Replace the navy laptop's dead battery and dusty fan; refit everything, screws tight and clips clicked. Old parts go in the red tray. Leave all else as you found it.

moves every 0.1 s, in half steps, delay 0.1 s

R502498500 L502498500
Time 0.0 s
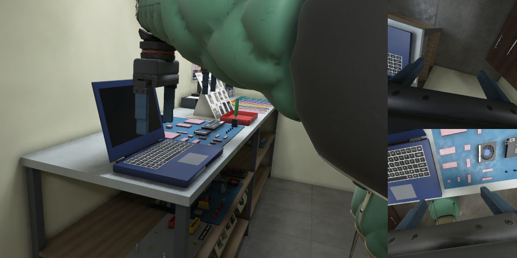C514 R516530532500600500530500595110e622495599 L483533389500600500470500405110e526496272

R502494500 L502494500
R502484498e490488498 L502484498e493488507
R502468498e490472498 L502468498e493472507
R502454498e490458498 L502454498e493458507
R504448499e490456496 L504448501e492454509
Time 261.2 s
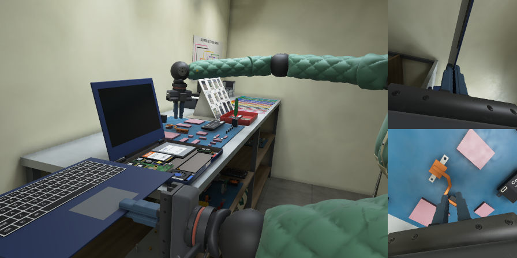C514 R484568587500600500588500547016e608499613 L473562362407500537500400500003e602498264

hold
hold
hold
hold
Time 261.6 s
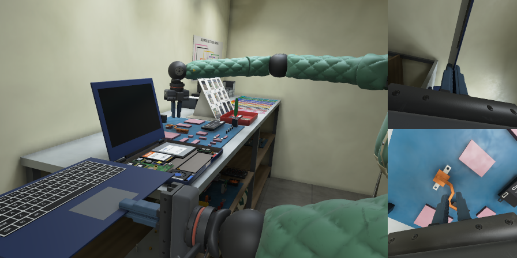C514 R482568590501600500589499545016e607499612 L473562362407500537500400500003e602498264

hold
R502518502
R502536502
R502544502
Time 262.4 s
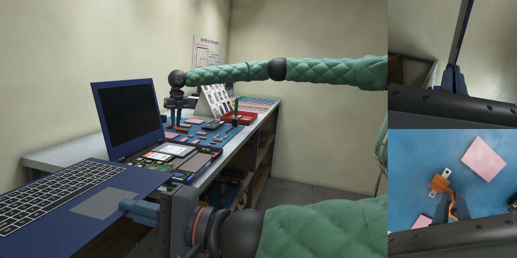C514 R482578590500600501589500545016e606504611 L473562362407500537500400500003e602498264

R502504500
hold
R504498501498500500484
hold
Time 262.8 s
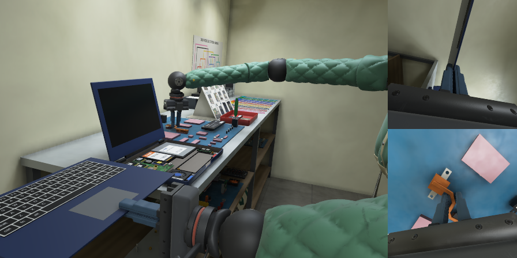C514 R482579590500600501589500545016e606505611 L473562362407500537500400500003e602498264

hold
hold
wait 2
R502480500
R504462499
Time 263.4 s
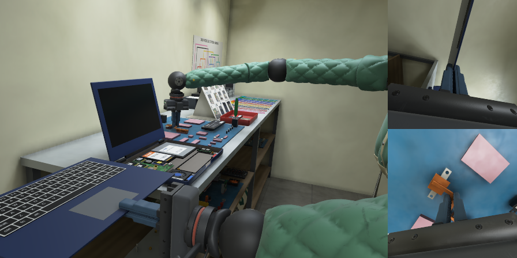C514 R482579590500600500589500545007e606505611 L473562362407500537500400500003e602498264

R512450488
R524452470
R544464437
R561480409e514486511 Le485508505
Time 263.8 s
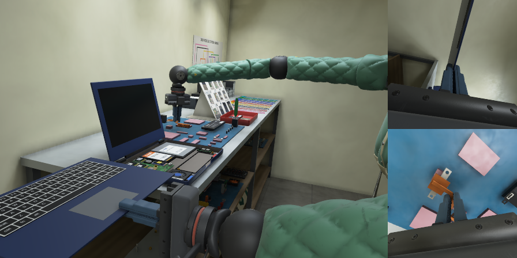C514 R484571587500600500589500545007e608501613 L473562362407500537500400500003e602498264

R571488397
R571488397
R573492393
R569492394
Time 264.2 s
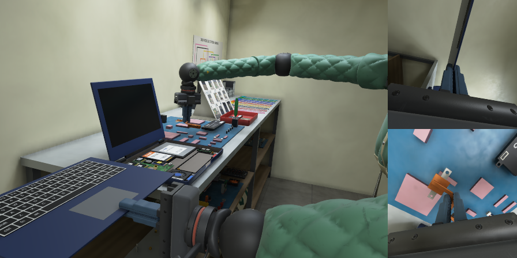C514 R497568567500600501589500545007e613498616 L473562362407500537500400500003e602498264

R558492386
R545494382e466498476
R517496377e442500457
R493498375e423504440
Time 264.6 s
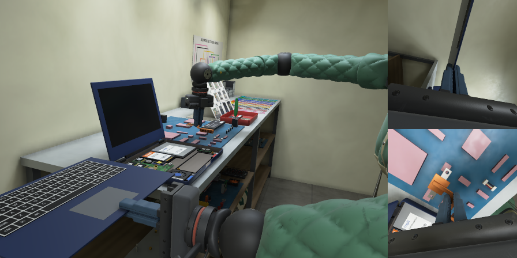C514 R508567544500600500589500545007e612497616 L473562362407500537500400500003e602498264

R473502374e411508426
R464500380
R460500379
R462500382
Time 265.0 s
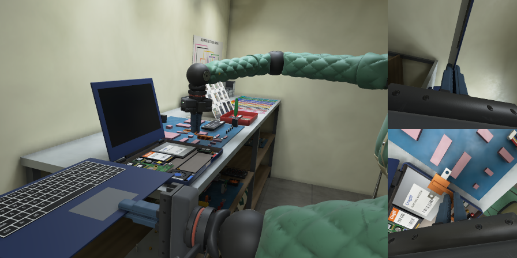C514 R504568518501600500589499545007e597497603 L473562362407500537500400500003e602498264

R461500384
R461500384500500502500
R458500379e423510393
R460500381e430506390 Le487506504
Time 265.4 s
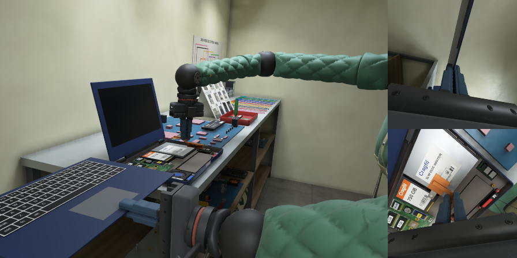C514 R495569494501600500589499545007e581499585 L473562362407500537500400500003e602498264

R459500383
R461502384
R464496392
R468498403
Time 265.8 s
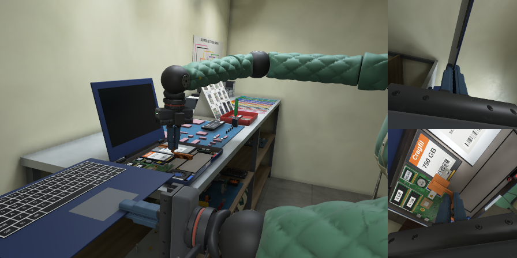C514 R486570469501600500589499545007e569499564 L473562362407500537500400500003e602498264

R476498427
R486498453
R494498479
hold
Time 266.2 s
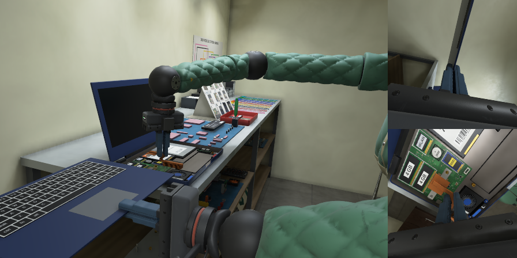C514 R480570452500600500589500545007e562500549 L473562362407500537500400500003e602498264

hold
hold
R504512501
R502528500
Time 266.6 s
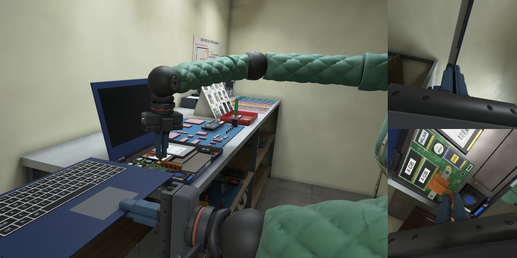C514 R480570451500600500589500545007e562501548 L473562362407500537500400500003e602498264

R502538500
R502538500
R504530501
R504520501
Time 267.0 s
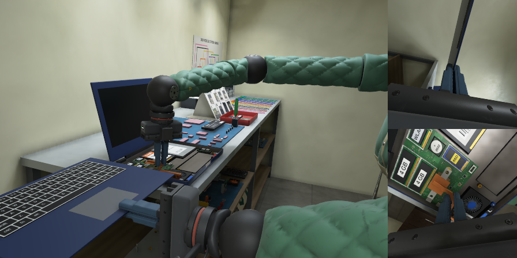C514 R480578451500600500589500545007e562505547 L473562362407500537500400500003e602498264

R502508502
R500502502
R502500500
R504500499
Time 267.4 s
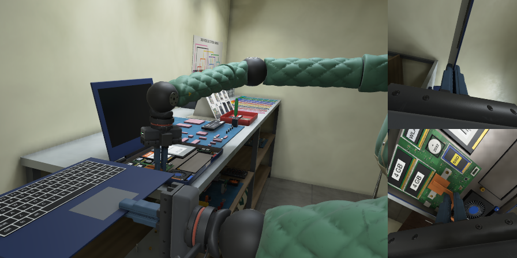C514 R480581452500600500589500545007e562507547 L473562362407500537500400500003e602498264

hold
R506500499
hold
R506498501
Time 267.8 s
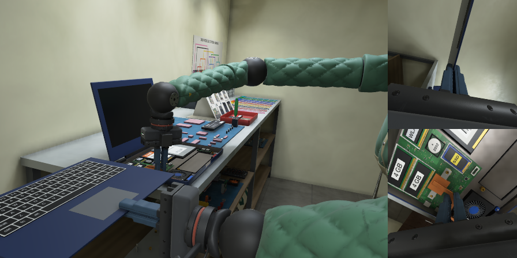C514 R480581451500600500589500545007e562507547 L473562362407500537500400500003e602498264

R504498503
R503498505
R501498504
hold
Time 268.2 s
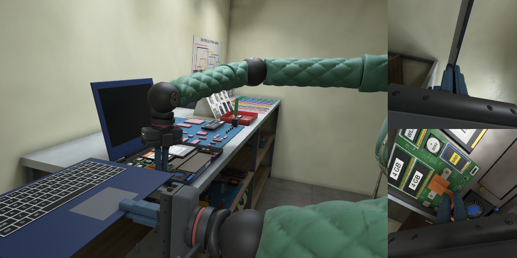C514 R480581451500600500589500545007e562507547 L473562362407500537500400500003e602498264

R500498502
hold
R500498500
R500498498
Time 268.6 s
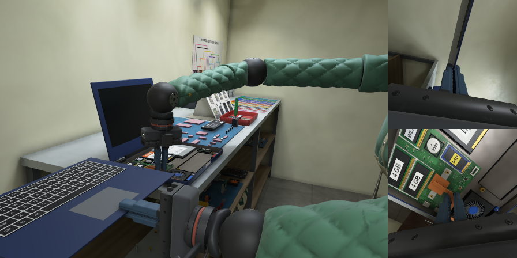C514 R480581451500600500589500545007e562507547 L473562362407500537500400500003e602498264

hold
R502498500
hold
hold
hold
R504496501500500500500
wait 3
R502496500500500500510
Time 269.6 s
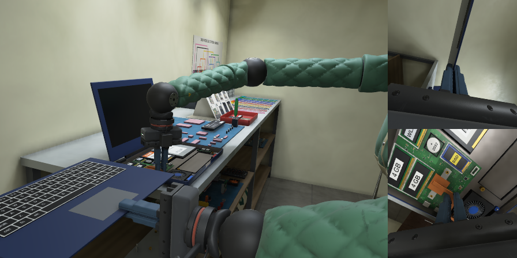C514 R480581451501600500589499545007e562507547 L473562362407500537500400500003e602498264

R502496500500500500509
hold
hold
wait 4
R504478503500500502500
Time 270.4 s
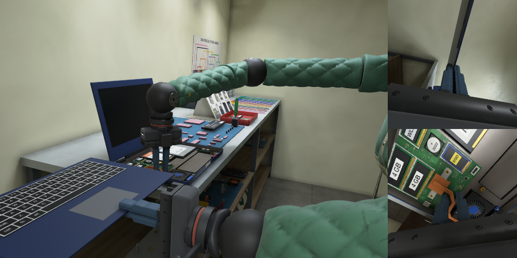C514 R480581451501600500589499545016e562507547 L473562362407500537500400500003e602498264

R503458505
R507434517500502502500
R512430535500506500509
R524448573500510500500
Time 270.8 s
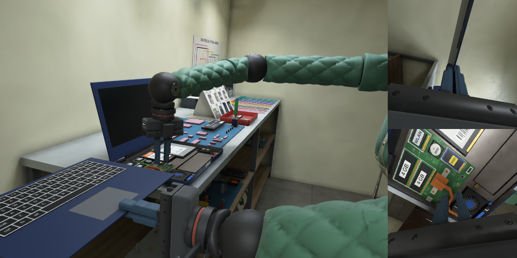C514 R481572453500600500590500544016e562503549 L473562362407500537500400500003e602498264

R534478605500514500516
R539494627500518500500
R540498629500520500507
R541498625500520498500
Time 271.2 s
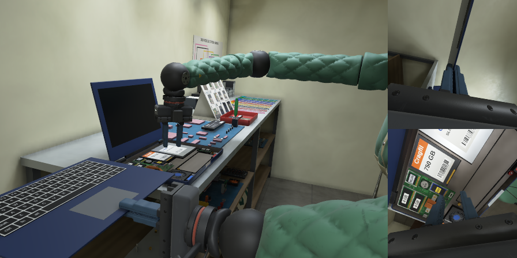C514 R487568475499600500594501534039e570499567 L473562362407500537500400500003e602498264

R540498629500520498507
R540496623500518500500
R541498625500518500508e561498580
R543498627500518498500
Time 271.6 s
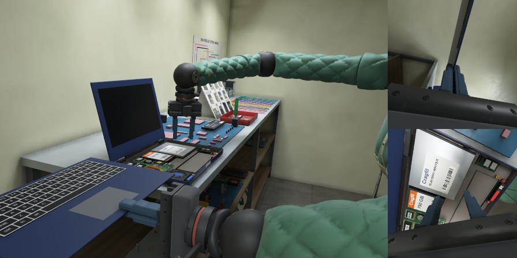C514 R495568501499600500598501521054e583499588 L473562362407500537500400500003e602498264

R541496627500518498507
R540498629500520500500
R540498629500520500507
R541498625500518500500
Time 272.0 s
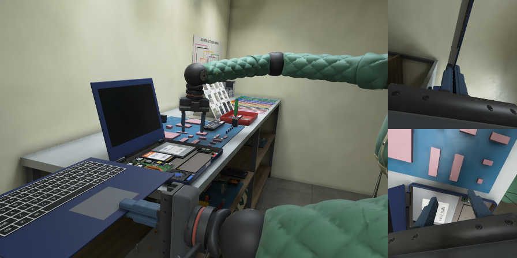C514 R503568527499600500600501507068e599498605 L473562362407500537500400500003e602498264

R541496623502518500507e568496552
R539496625502518498500
R539496625500518498500
R541498627500520500500
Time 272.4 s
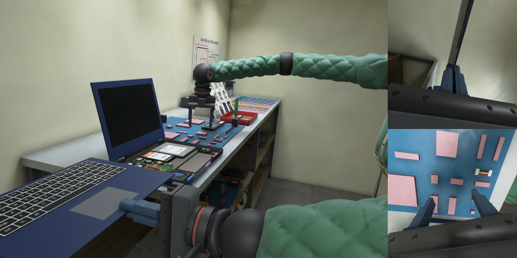C514 R511568553500600501600500494075e616497618 L473562362407500537500400500003e602498264

R542498629500520500500e574502541
R541498627500518500500e567498534
R539496625500518500500
R540496629500520500500
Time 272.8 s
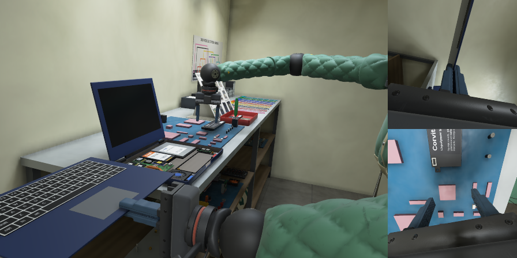C514 R519568579500600500598500481075e633497628 L473562362407500537500400500003e602498264

R540496623500518500500
R539500616502516500500
R534498605502516500500e540500515
R526498582500514500500 Le485500505
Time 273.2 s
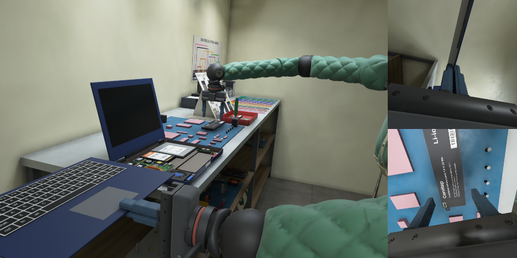C514 R527568604500600500595500468075e648499634 L473562362407500537500400500003e602499264

R517496554500508500500e513500504
R512504526e500504500 Le494514501
hold
hold
